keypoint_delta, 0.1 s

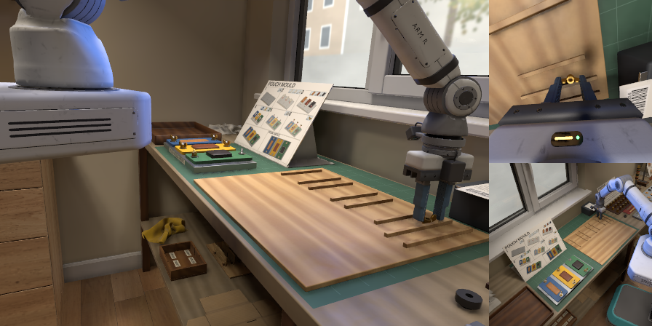R 370 239 610, 0 100 -1, 98 0 22, 35. Base. Camera 270, 1 24 97, 100 -5 0

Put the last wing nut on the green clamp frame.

R500483501533501508465501492 B500500500
